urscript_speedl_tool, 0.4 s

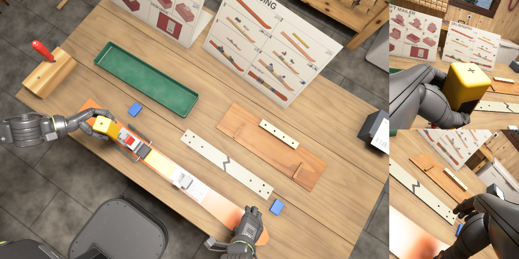R 153 821 -87, 0 100 0, 58 0 81, 74, tips 13 -4 105, 18 83 105, 3 83 106, -11 83 102, -23 81 89. L -239 749 180, 75 57 -32, -37 -4 -93, 37, tips 13 -14 105, 17 -63 105, 3 -63 106, -11 -63 102, -24 -58 92. Base. Camera 972, 2 97 23, 100 -2 0

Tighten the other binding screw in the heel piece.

speedl(in_tool([0.000, 0.000, 0.000, 0.00, 0.00, 0.00]), a=5) # right
rq_move(20) # right
set_thumb([0.000, 0.000, 0.000]) # right
set_index([0.000, 0.000, 0.000]) # right
set_middle([0.000, 0.000, 0.000]) # right
set_ring([0.000, 0.000, 0.000]) # right
set_little([0.000, 0.000, 0.000]) # right
speedl(in_tool([0.004, -0.054, 0.010, -0.54, -0.01, 0.36]), a=5) # left
rq_move(186) # left
set_thumb([0.000, 0.000, 0.000]) # left
set_index([0.000, 0.000, 0.000]) # left
set_middle([0.000, 0.000, 0.000]) # left
set_ring([0.000, 0.000, 0.000]) # left
set_little([0.000, 0.000, 0.000]) # left
set_base([0.000, 0.000, 0.000])
